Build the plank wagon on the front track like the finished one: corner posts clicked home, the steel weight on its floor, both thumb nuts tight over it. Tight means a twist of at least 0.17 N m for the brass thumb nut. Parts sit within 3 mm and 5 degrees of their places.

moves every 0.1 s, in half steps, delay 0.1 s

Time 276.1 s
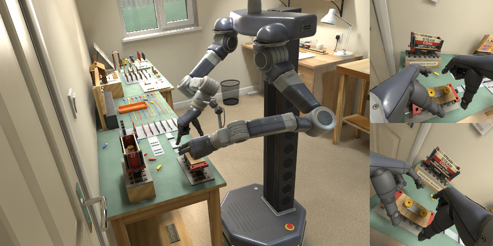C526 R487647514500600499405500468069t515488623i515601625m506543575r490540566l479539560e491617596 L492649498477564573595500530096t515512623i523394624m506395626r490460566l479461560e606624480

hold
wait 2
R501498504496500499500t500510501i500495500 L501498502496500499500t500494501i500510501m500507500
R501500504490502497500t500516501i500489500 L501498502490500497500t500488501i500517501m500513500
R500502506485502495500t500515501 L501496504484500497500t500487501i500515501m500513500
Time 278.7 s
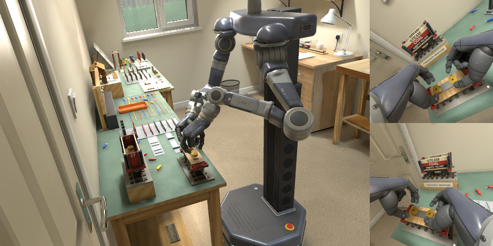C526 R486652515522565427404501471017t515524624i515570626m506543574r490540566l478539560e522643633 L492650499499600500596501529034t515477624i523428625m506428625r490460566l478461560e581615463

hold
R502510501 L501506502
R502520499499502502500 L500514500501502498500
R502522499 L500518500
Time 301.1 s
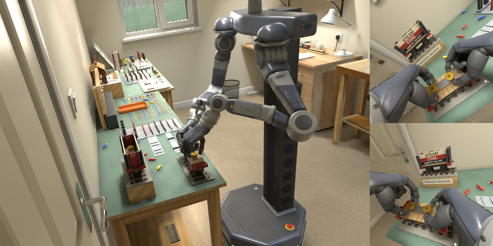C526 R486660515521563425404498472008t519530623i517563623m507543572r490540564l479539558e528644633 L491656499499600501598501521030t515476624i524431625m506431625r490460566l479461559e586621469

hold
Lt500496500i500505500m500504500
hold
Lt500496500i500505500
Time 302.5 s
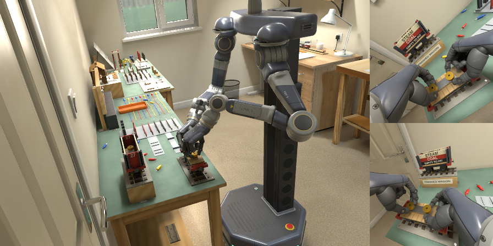C526 R486660515521563425404498472008t519530623i517563623m507543572r490540564l479539558e528644633 L491656499500600500599500517017t515469624i524438625m506437625r490460563l479460556e586621468

L500502500501584498500t501488497i499507498r500500497l500500498
L500502500501586498500t501487497i499508498m500507498l500500498
L500502500502586501500r500499497l500499498e472448469
L500502500502586501500l500499498
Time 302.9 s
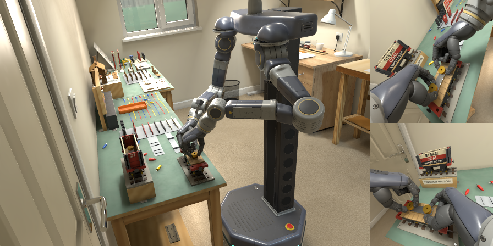C526 R486660515521563425404498472008t519530623i517563623m507543572r490540564l479539558e528644633 L491656499500600500591499459016t515469624i524439625m506437625r490460559l479460554e585603457

L500502500502586501500t500487496r500499498l500499498
L500502500500586500500
L500502500500586500500
L500502500500588500500r500499499l500499499e418488501
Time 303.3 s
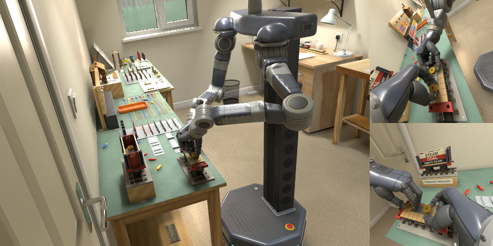C526 R486660515521563425404498472008t519530623i517563623m507543572r490540564l479539558e528644633 L491656499500600500549500413016t516469624i524439626m506437625r490459557l478459552e575600454

L500502500500588500500
L500502500500586500500e409480510
L500500500500586500500
L500500500498586499500
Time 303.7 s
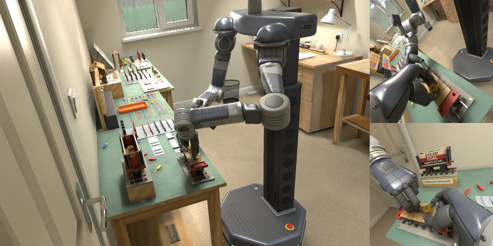C526 R486660515521563425404498472008t519530623i517563623m507543572r490540564l479539558e528644634 L491656499500600501485501401016t515469624i524439626m506437625r490458556l478458551e557597455

L500502500498586499500e420472524
L500500500500586500500
L502500501500584500500
L502500501500574500500e446478526
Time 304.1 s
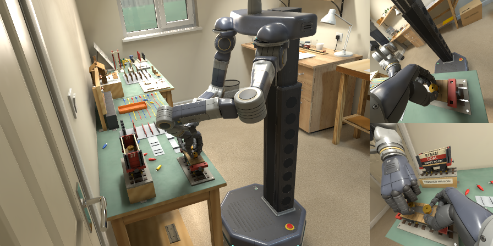C526 R486660515521563425404498472008t519530623i517563623m507543572r490540564l479539558e528644633 L491656499500600500428500431016t515469624i524439626m506437625r490458556l478458551e539592461

L500500500500542500500
hold
L500500500500502500500
hold
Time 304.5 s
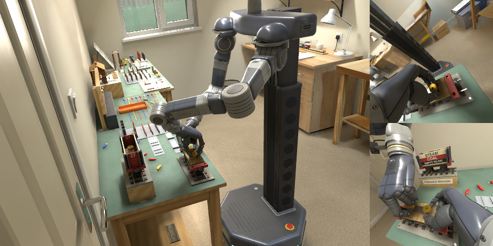C526 R486660515521563425404498472009t519529623i517563623m507543572r490540564l479539558e528644633 L491656499500600500409500459016t515470624i524439626m506438625r490458556l478458551e533589464

hold
L500500500500488500500t500491497i499504498m500504498r500499500
L500500500500472500500t500498500i500501500m500501500r500499500
L502502501500440500500t500501500i500499500m500499500r500501500
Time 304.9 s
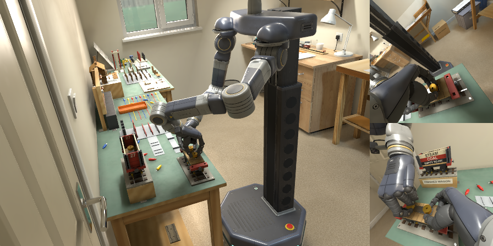C526 R486660515521563425404498472009t519529623i517563623m507543572r490540564l479539558e528644633 L491656499500600500410500457016t515470624i524439626m506438625r490458556l478458551e533589464

L502502501500410500500t501503500i500498500m500498500r500501500e565524469
L501500498500396500500t501503500i500496500m500496500
L501500498500394500500t501505500i500493500m500494500r500500501l500500501e597524469
L502500501500392500500i499493500r500500503l500502504
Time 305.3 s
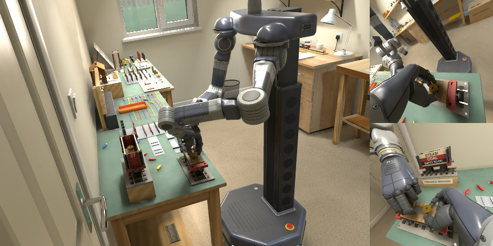C526 R486660515521563425404498472009t519529623i517563623m507543572r490540564l479539558e528644634 L491656499500600500450500413022t515473624i525437626m506435625r490458556l478458551e546594458

L500500500500392500500t500502500i499496500r500501504l501503504
L500500500500394500500r500501507l501501503e605520492
L500500500500396500500l501502503
L500500500500400500500r500501504l501502503e585502501
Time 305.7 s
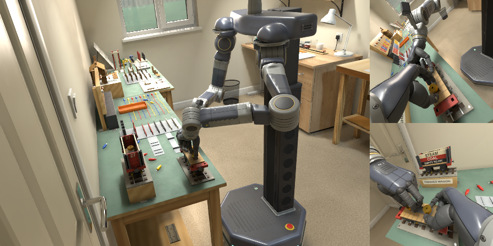C526 R486660515521563425404498472009t519530623i517563623m507543572r490540564l479539558e528644634 L491656499500600500529500404031t515476624i524430626m506431625r490459561l478460555e569599454

L501500502500404500500r500500502l501501503e572516511
L501500502500408500500r500500502e558536524
L499500502500412500500
L498500499500412500500l500500501
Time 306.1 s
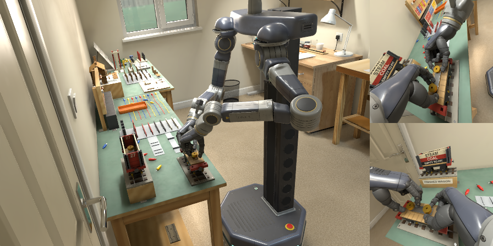C526 R486660515521563425404498472008t519530623i517563623m507543572r490540564l479539558e528644634 L492656499501600500585500448031t515476624i524430626m506431625r490460565l479462558e585604457

L498500499499406502500l500500501e507584554
L496500499499406502500
L497498497500426500500l500499501
L499500496498452499500
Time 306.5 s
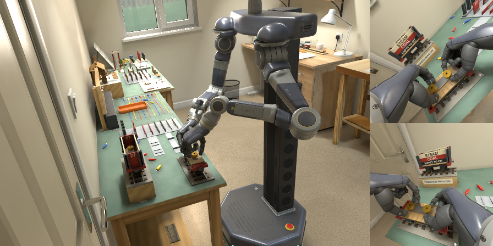C526 R486660515521563425404498472008t519530623i517563623m507543572r490540564l479539558e527644634 L491656499499600501599501513030t515476624i524430626m506431625r490460566l479462559e587620467

L501502498498478499500
hold
hold
L501502498t500499500i500502500m500501500
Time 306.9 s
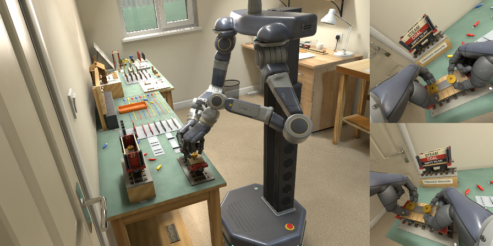C526 R486660515521563425404498472008t519530623i517563623m507543572r490540564l479539558e528644633 L491656499499600500594501534030t515476624i524430626m506431625r490460566l479461560e584625472

Lt500495500i500506500m500505500
Li500506500
Lt500495500i500507500m500505500
Lt500496500i500507500m500505500
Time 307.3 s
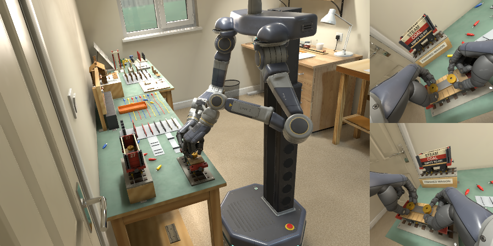C526 R486660515521563425404498472008t519530623i517563623m507543572r490540564l479539558e528644633 L491656499499600500594501534022t515472624i524436626m506435625r490460566l479461560e584625472

Lt500501500i500507500m500505500
Lt500499500i500503499m500501500
Lt500493498i499505498m500502499r500500499l500500499
Lt501486496i498506497m500504497r500500497l500500497
Lt501484495i498508497m500506497
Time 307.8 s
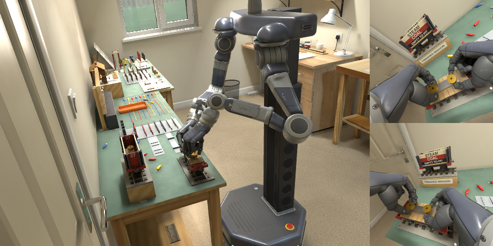C526 R486660515521563425404498472008t519530623i517563623m507543572r490540564l479539558e528644633 L491656499499600500594501534019t516472625i524439626m506437626r490460566l479461559e584625472

Li498509497r500500497
L500500500501524498500m499507498r500500497l501499498
L500502500501560498500l501499498
L500502500500584500500r500500497l501499498
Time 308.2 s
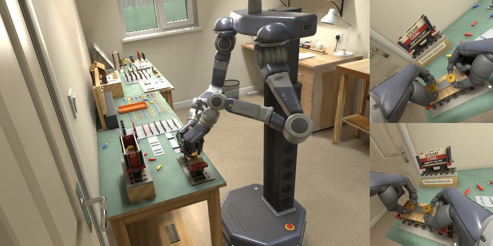C526 R486660515521563425404498472008t519530623i517563623m507543572r490540564l479539558e528644633 L491656499500600500596500527016t516470624i524439626m506438625r490460562l479460556e585623470

L502502501500590500500r500500497l500500498
L502502499500590500500
L501502498500588500500r499499497l500500498
L501502498500586500500
